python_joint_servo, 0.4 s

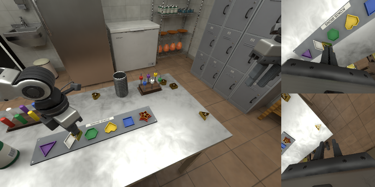R joints 100 65 -80 98 -83 108 -141, 427 -346 234, 0 0 -100, -8 -100 0, 26. L joints 111 68 -121 134 88 -76 37, 313 247 85, 0 0 -100, -45 -89 0, 3. Torso joints 255. Base. Head 3 43. Camera 123 4 450, 73 4 -68, 5 -100 0
right.servo_j([1.740, 1.140, -1.402, 1.718, -1.451, 1.879, -2.462])
right.gripper.move(0.026)
left.servo_j([1.945, 1.182, -2.117, 2.337, 1.537, -1.328, 0.649])
left.gripper.move(0.003)
torso.move(0.255)
base.move(0.000, 0.000, 0.000)
head.move(0.051, 0.749)

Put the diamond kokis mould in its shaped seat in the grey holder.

left.servo_j([1.939, 1.352, -2.142, 2.325, 1.482, -1.361, 0.359])
left.gripper.move(0.000)
